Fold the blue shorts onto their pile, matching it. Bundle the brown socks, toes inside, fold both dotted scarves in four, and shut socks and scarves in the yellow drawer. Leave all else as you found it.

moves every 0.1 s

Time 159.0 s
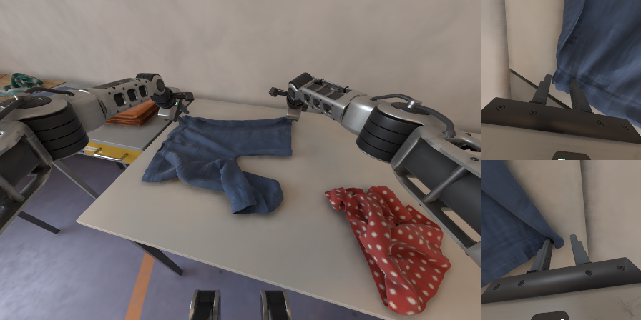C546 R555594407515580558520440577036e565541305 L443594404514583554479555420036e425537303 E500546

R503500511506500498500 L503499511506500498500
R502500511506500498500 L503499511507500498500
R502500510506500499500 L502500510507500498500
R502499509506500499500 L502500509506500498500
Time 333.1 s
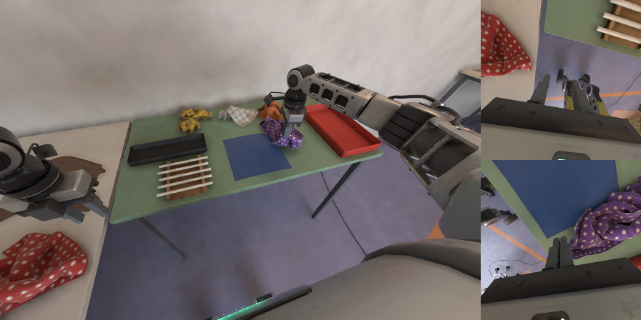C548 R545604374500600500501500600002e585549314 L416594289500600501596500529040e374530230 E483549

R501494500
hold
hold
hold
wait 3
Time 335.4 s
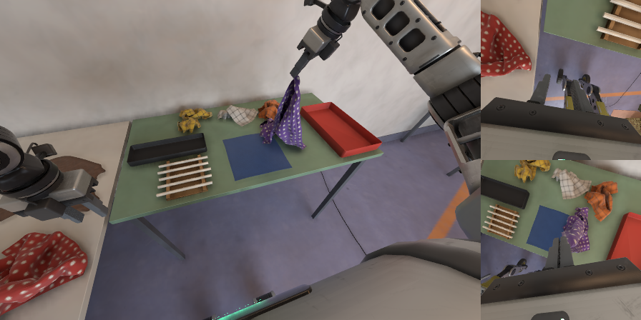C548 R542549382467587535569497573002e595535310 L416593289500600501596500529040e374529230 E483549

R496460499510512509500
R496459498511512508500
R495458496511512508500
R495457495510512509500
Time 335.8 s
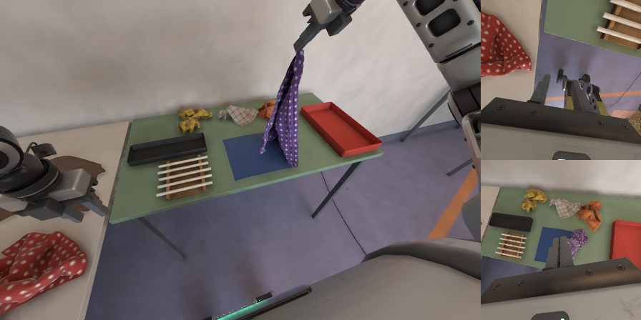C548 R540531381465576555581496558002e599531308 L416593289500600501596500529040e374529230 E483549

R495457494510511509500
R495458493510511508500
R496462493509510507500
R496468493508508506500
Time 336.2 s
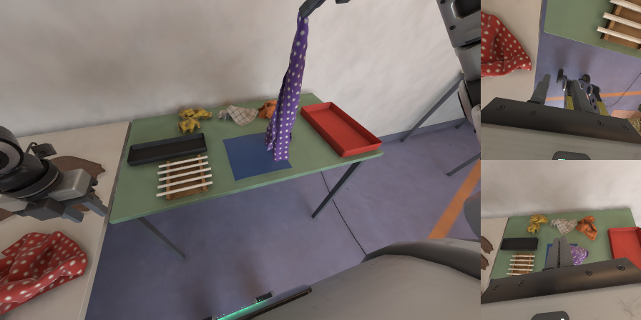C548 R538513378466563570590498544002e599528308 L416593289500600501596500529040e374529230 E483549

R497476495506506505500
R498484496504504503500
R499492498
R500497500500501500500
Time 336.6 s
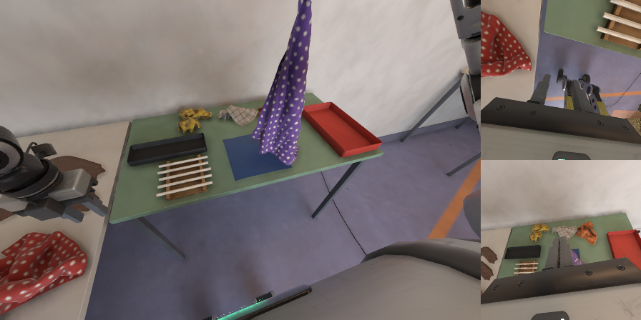C548 R537507376468558575592500540002e598526309 L416593289500600501596500529040e374529230 E483549

hold
hold
hold
hold
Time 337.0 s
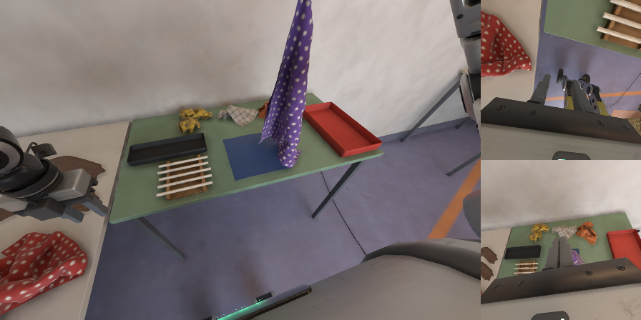C548 R537507376468558575592500539002e598526309 L416593289500600501596500529040e374529230 E483549

hold
hold
hold
hold
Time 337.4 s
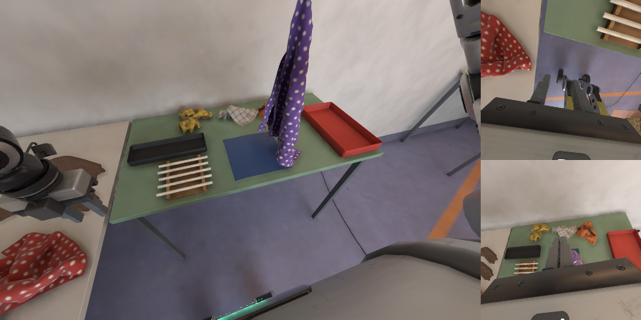C548 R537507376468558575592500539002e598526309 L416593289500600501596500529040e374529230 E483549

hold
hold
hold
R498494499501500501500
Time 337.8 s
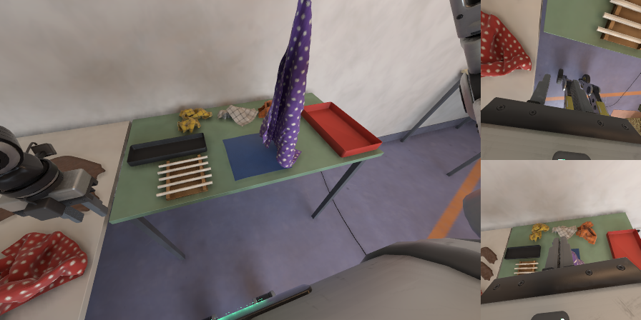C548 R537507376468558575592500539002e598526309 L416593289500600501596500529040e374529230 E483549

R497485497502499501500
R494475494503498502500
R491467492504497502500
R489462491505497502500
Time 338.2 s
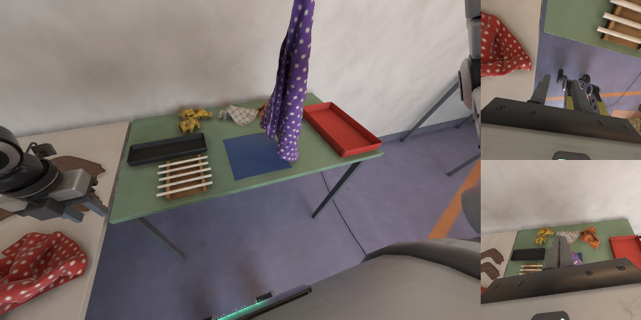C548 R534495374464553576591500542002e595523310 L416593289500600501596500529040e374529230 E483549

R487460489505497502500e489482505
R486461488505497503500e489481504
R485464487506496503500e489482503
R484468486506496503500
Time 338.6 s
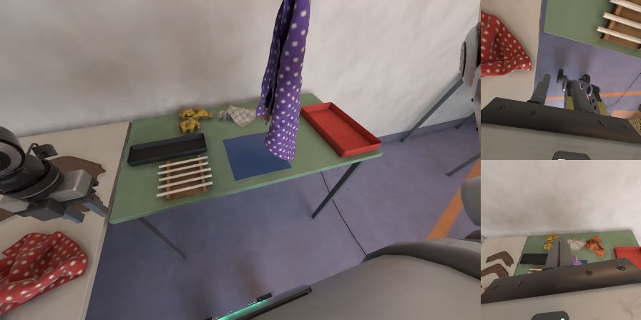C548 R528479368458546578588500547002e590515312 L416594289500600501596500529040e374529230 E483549

R483471486505497503500
R483475485505497503500
R482480484506496503500
R481485484505496502500
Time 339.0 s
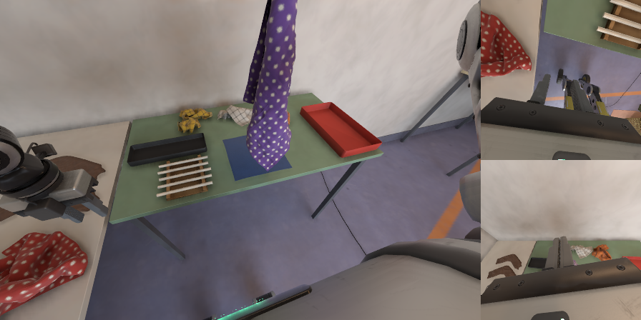C548 R521470363453539579586500551002e586510314 L416593289500600501596500529040e374529230 E483549

R480489484504496502500
R478493482503496502500
R477494480502496502500
R476494479501496501500
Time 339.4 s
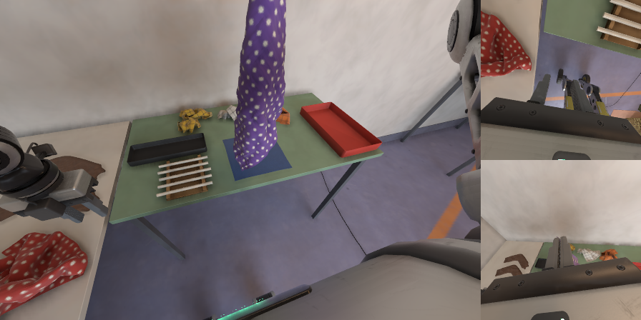C548 R511466354447533578582500557002e581508315 L416593289500600501596500529040e374529230 E483549

R475494479501496501500
R473495478501496501500
R472496477502496501500
R471496475502495501500
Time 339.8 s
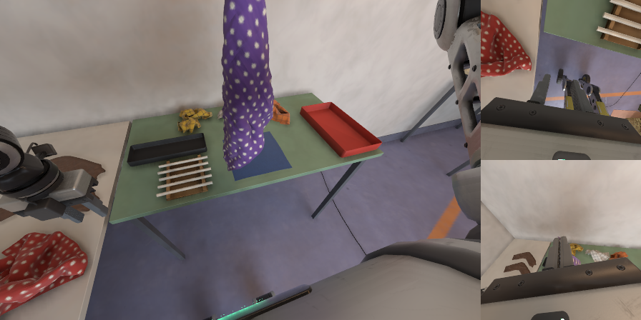C548 R499464344442531575579500561002e575504316 L416593289500600501596500529040e374529230 E483549

R470497474502495501500
R468498474501496501500
R468498474501496501500e480487499
R471498476502496501500
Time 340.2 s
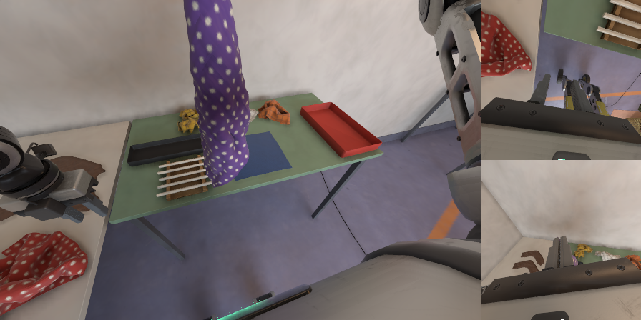C548 R487463334437529572575500566002e566500316 L416594289500600501596500529040e374529230 E483549

R475499480502497501500
R481499485501498501500
R487499489500498501500
R494500495
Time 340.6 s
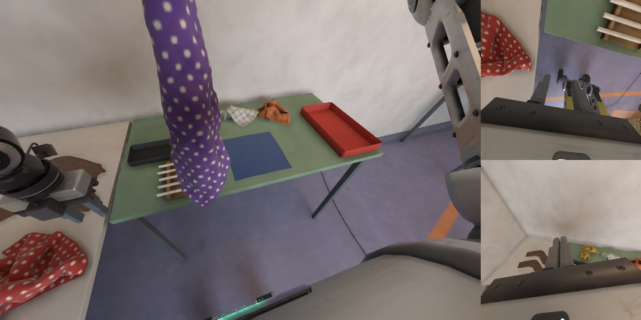C548 R478463327434527571573500568002e560497316 L416594289500600501596500529040e374529230 E483549

hold
hold
hold
hold
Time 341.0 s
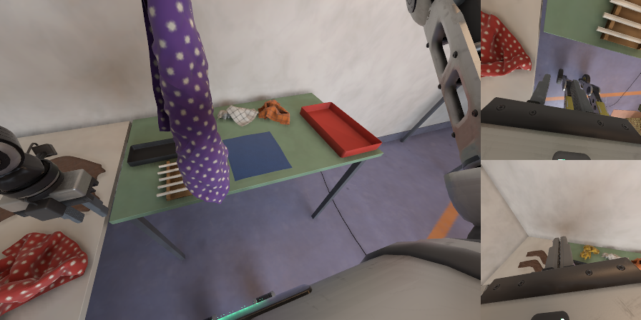C548 R478463327434527570573500569002e560497316 L416594289500600501596500529040e374529230 E483549

hold
hold
hold
hold
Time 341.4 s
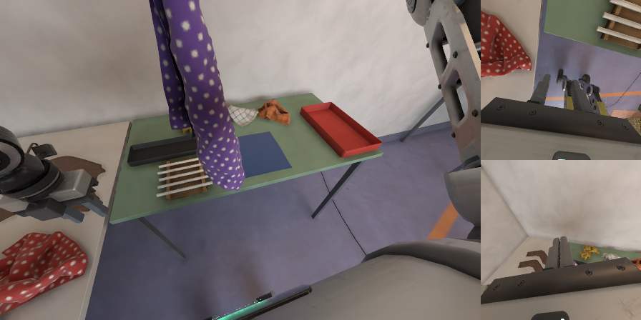C548 R478463327434527570573500569002e560497316 L416594289500600501596500529040e374529230 E483549

hold
hold
hold
hold
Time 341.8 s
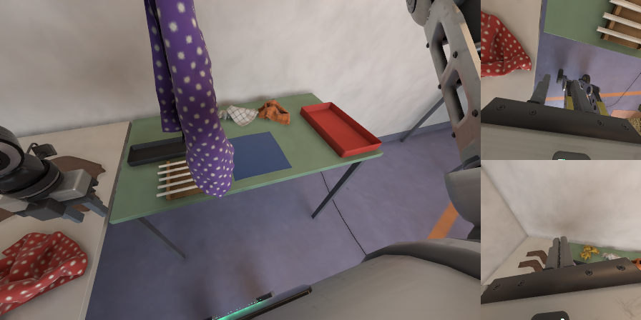C548 R478463327434527570573500569002e560497316 L416594289500600501596500529040e374529230 E483549

hold
hold
hold
hold
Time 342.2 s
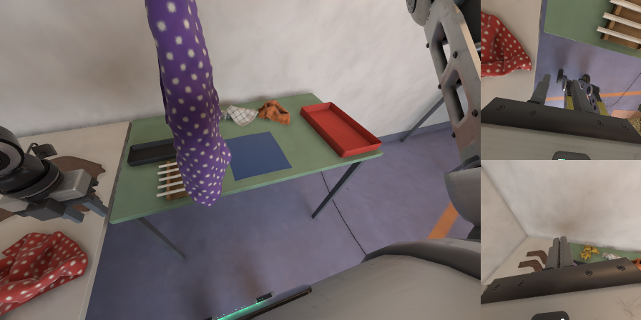C548 R478463327434527570573500569002e560497316 L416594289500600501596500529040e374529230 E483549

hold
hold
hold
hold
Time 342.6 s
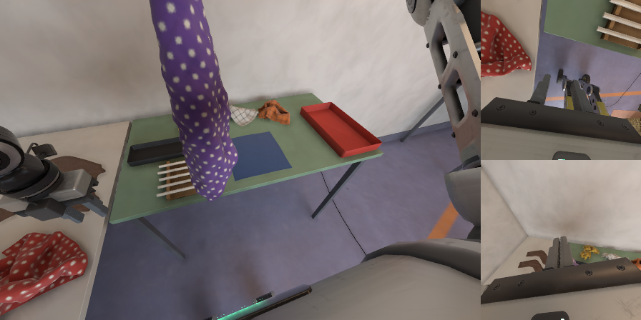C548 R478463327434527570573500569002e560497316 L416594289500600501596500529040e374529230 E483549

hold
hold
hold
hold
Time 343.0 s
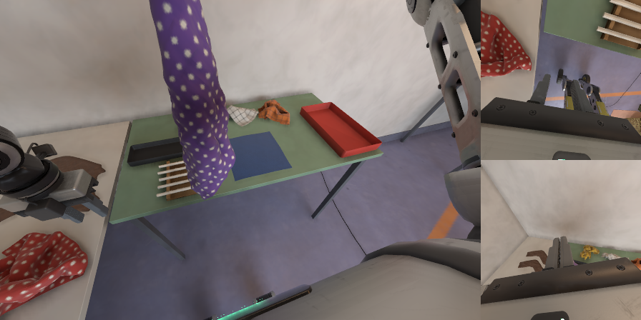C548 R478463327434527570573500569002e560497316 L416594289500600501596500529040e374529230 E483549

hold
hold
hold
hold
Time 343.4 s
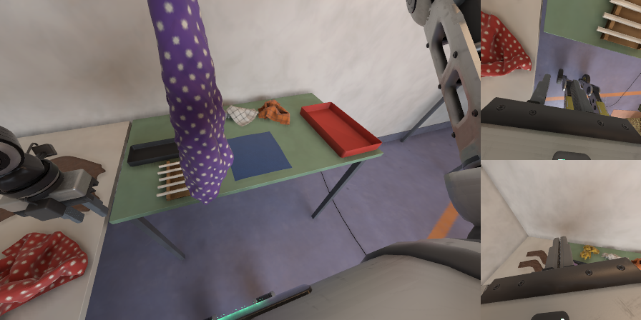C548 R478463327434527570573500569002e560497316 L416594289500600501596500529040e374529230 E483549

hold
hold
hold
hold
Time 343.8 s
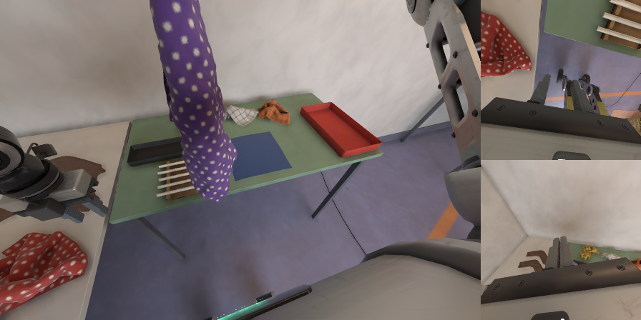C548 R478463327434527570573500569002e560497316 L416594289500600501596500529040e374529230 E483549

hold
hold
hold
hold
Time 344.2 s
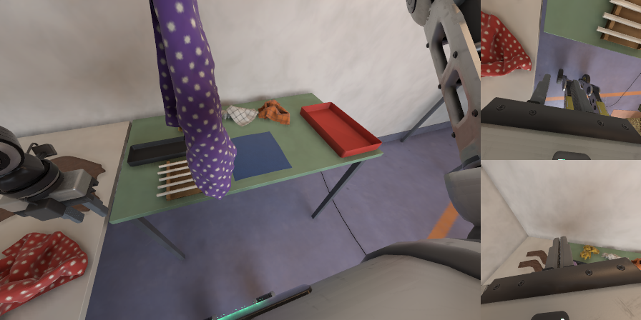C548 R478463327434527570573500569002e560497316 L416594289500600501596500529040e374529230 E483549

hold
hold
hold
hold
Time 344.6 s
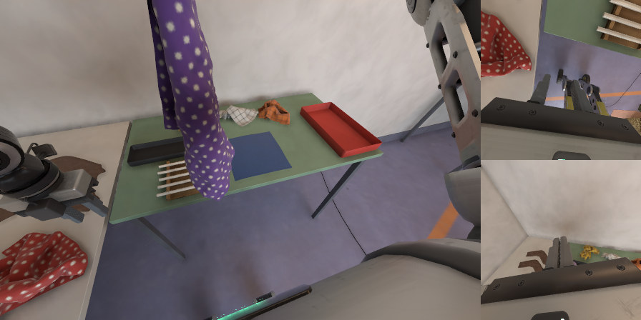C548 R478463327434527570573500569002e560497316 L416594289500600501596500529040e374529230 E483549

hold
hold
hold
hold
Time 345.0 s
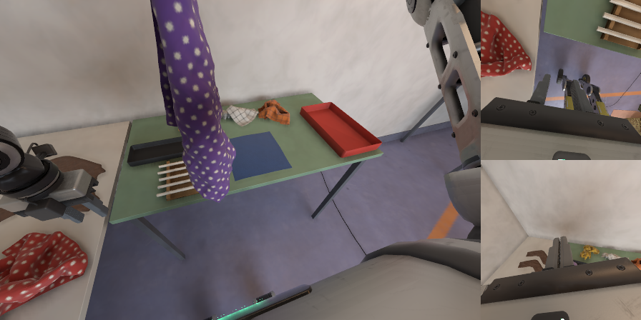C548 R478463327434527570573500569002e560497316 L416594289500600501596500529040e374529230 E483549

hold
hold
hold
hold
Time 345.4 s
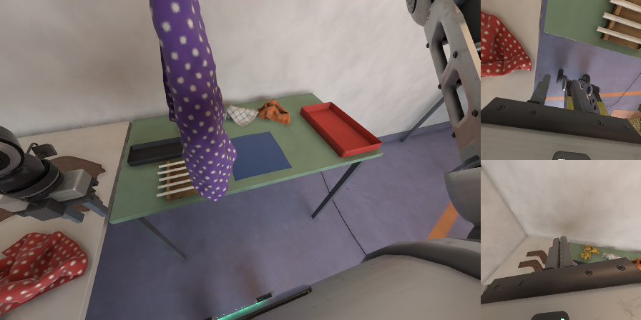C548 R478463327434527570573500569002e560497316 L416594289500600501596500529040e374529230 E483549

hold
hold
hold
hold
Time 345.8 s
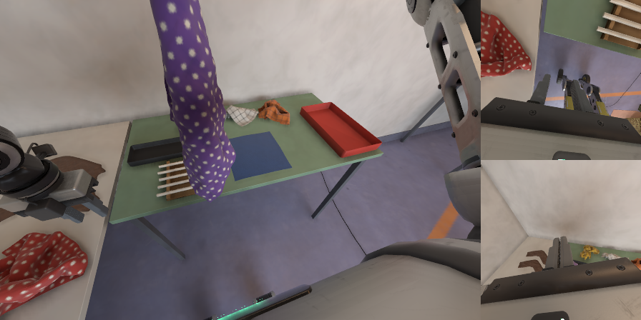C548 R478463327434527570573500569002e560497316 L416594289500600501596500529040e374529230 E483549

hold
hold
hold
hold
hold
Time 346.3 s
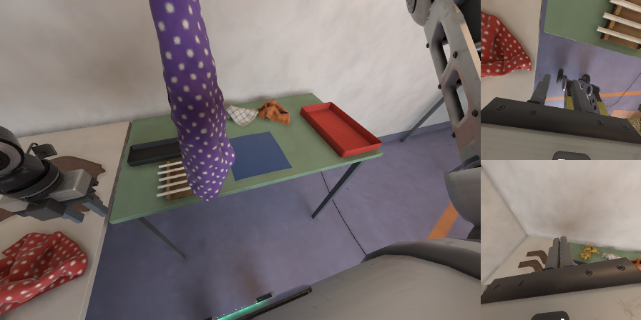C548 R478463327434527570573500569002e560497316 L416594289500600501596500529040e374529230 E483549

hold
hold
hold
hold
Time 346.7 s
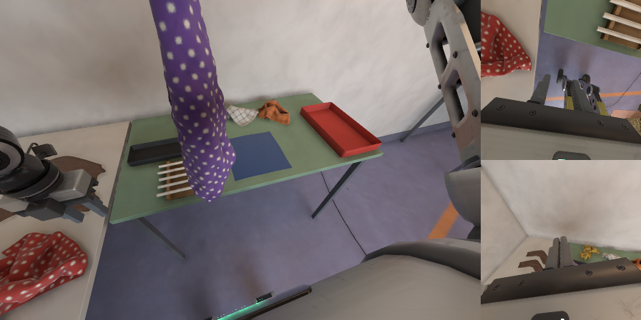C548 R478463327434527570573500569002e560497316 L416594289500600501596500529040e374529230 E483549

hold
hold
hold
B501500501
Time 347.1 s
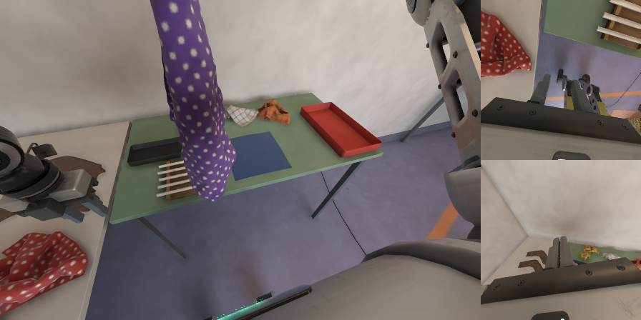C548 R478463327434527570573500569002e560497316 L416594289500600501596500529040e374529230 E483549

B502500506
R500500500 B504500512
B506500520
B508500527
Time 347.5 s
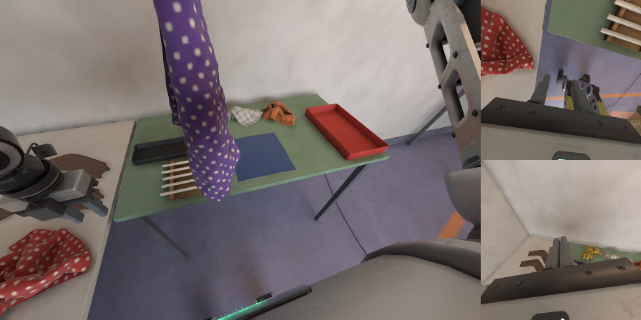C548 R478463327434526570573500569002e559497316 L415594289500600501596500529040e374529230 E483549

R499500500 B509500533
B511501539
L499500499 B513501546
B515501552
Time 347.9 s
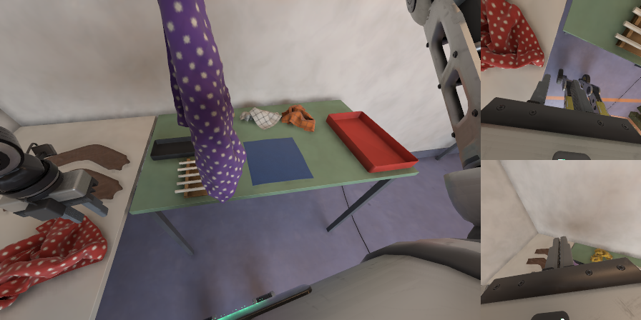C548 R478463327434526570573500569002e559497316 L415594289500600501596500529040e374529230 E483549

R499500500 B517501557
B518501562
R499500500 B519501566
B520501570
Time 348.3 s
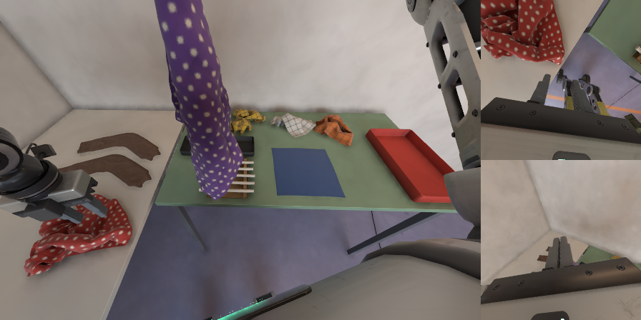C548 R478463326434527570573500569002e559497316 L415594289500600501596500529040e374529230 E483549

B521501574
B522501578
R499500500 B523502580
B524502582
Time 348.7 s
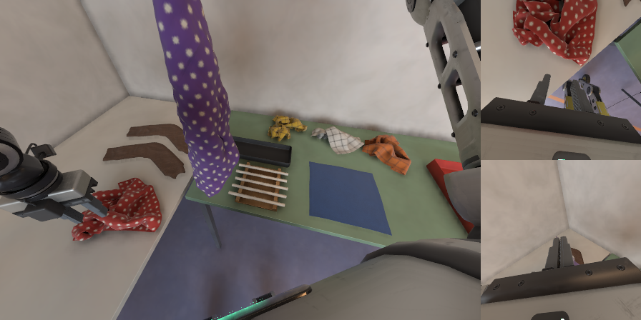C548 R478463327434527570573500569002e559497316 L415594289500600501596500529040e374529230 E483549

B524502584
B524502585
L500500499 B524502584
B524502584
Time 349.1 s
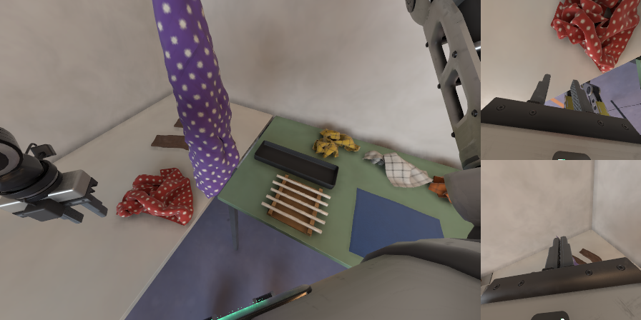C548 R477463327434527570573500569002e559497316 L415594289500600501596500529040e374529230 E483549

B524502583
B524502582
B523501580
B522501577
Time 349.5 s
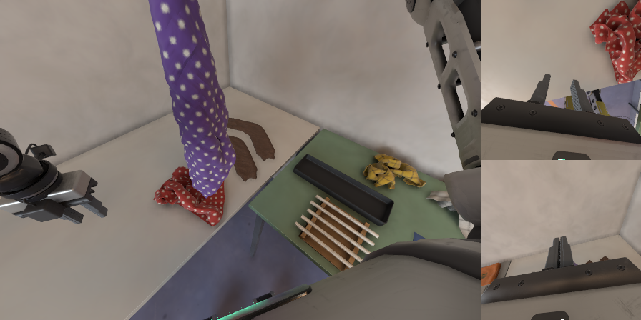C548 R477463327434527570573500569002e556497319 L415594289500600501596500529040e374529227 E483549

B521502574
B520502570
B519501566
B518501562
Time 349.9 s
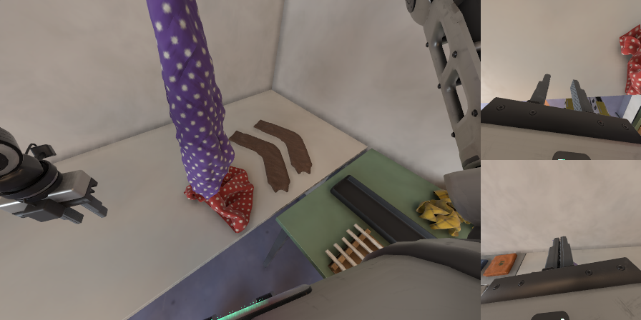C548 R477463327434527570573500569002e559497316 L415594289500600501596500529040e374529230 E483549

B516501557
B514501551
L500500500 B513500545
B511500539
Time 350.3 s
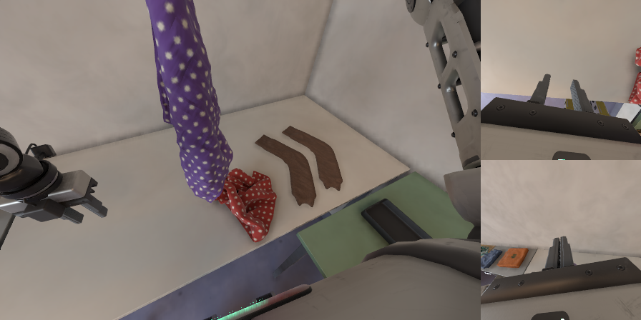C548 R477463327434527570573500568002e559497316 L415594289500600501596500529040e374529230 E483549

R502500500 L501500501 B509500532
B507500525
B506500519
B504500512
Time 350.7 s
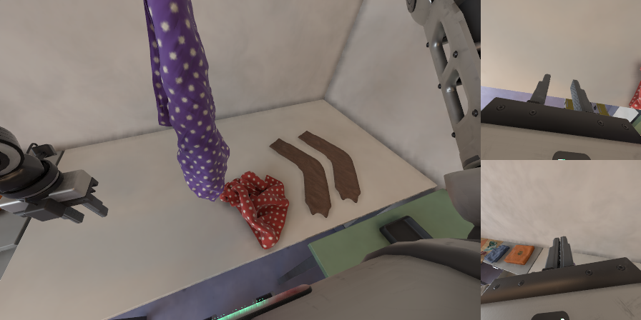C548 R478463326434527570573500569002e559497317 L416594289500600501596500529040e374529230 E483549

R501500501 L500500501 B502500505
hold
hold
hold
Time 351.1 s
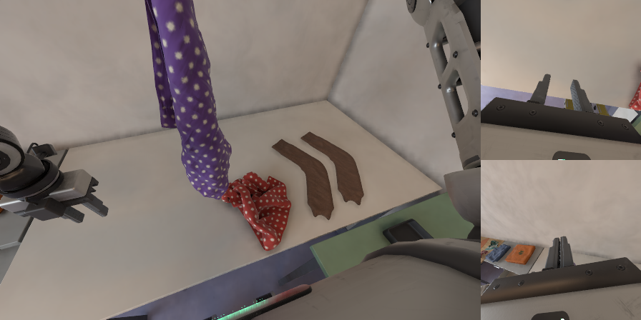C548 R478463327434527570573500569002e560497316 L415594289500600501596500529040e374529230 E483549

L500500500
hold
hold
hold
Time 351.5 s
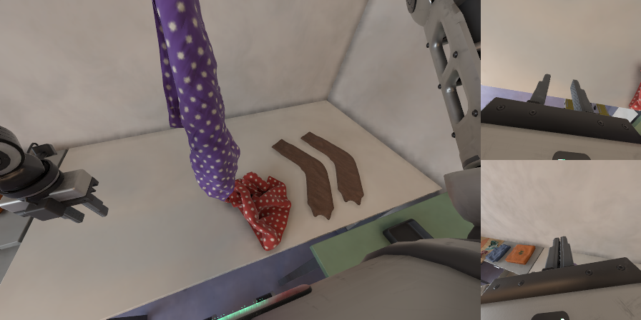C548 R478463327434527570573500569002e560497316 L415594289500600501596500529040e374529230 E483549

hold
hold
hold
hold
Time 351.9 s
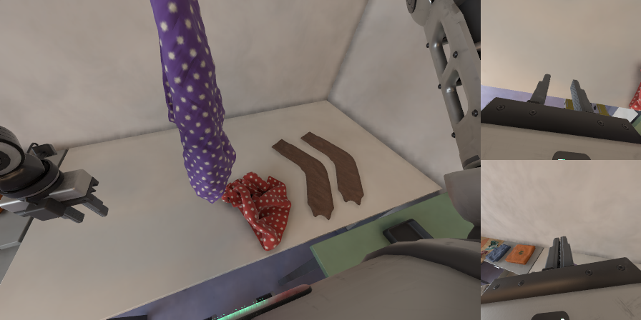C548 R478463327434527570573500569002e560497316 L415594289500600501596500529040e374529230 E483549

hold
hold
hold
hold
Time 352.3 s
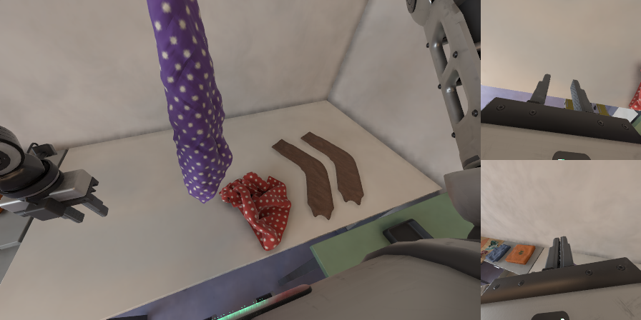C548 R478463327434527570573500569002e560497316 L415594289500600501596500529040e374529230 E483549

hold
hold
hold
hold
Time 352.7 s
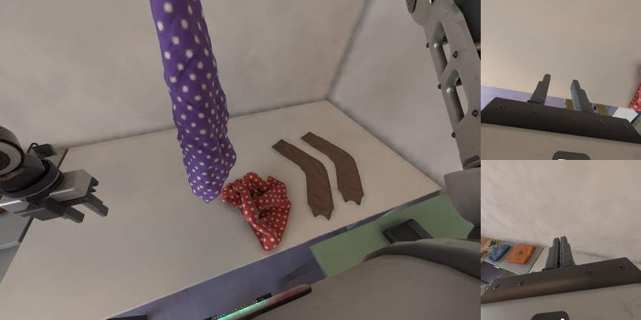C548 R478463327434527570573500569002e560497316 L415594289500600501596500529040e374529230 E483549

hold
hold
hold
hold
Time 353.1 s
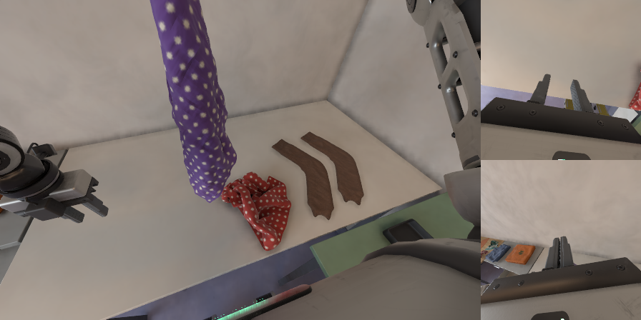C548 R478463327434527570573500569002e560497316 L415594289500600501596500529040e374529230 E483549

hold
hold
hold
hold
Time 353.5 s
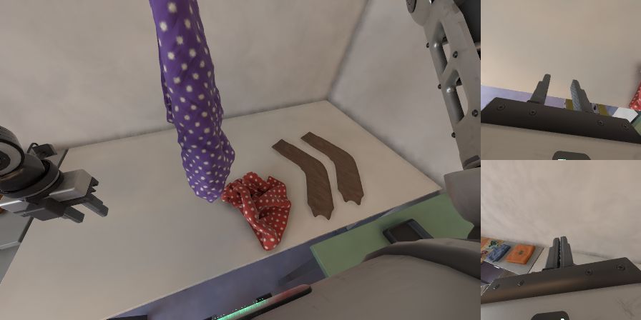C548 R478463327434527570573500569002e560497316 L415594289500600501596500529040e374529230 E483549

hold
hold
hold
hold
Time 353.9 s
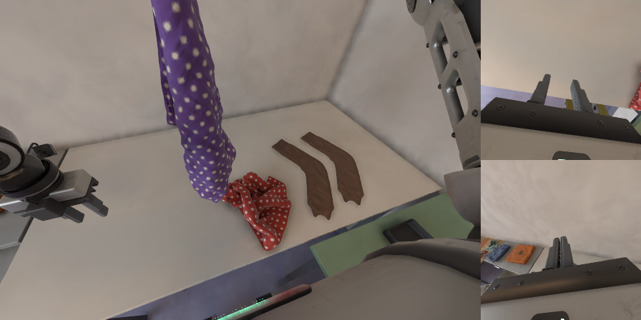C548 R478463327434527570573500569002e560497316 L415594289500600501596500529040e374529230 E483549

hold
hold
hold
hold
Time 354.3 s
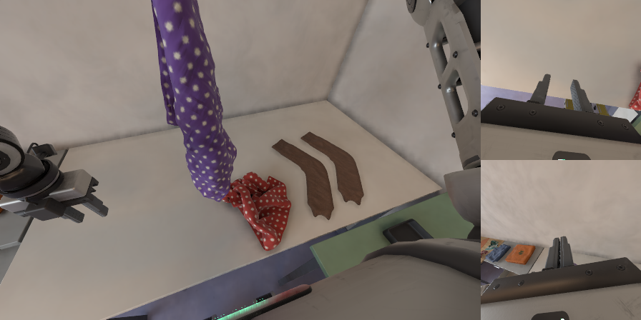C548 R478463327434527570573500569002e560497316 L415594289500600501596500529040e374529230 E483549

hold
hold
hold
hold
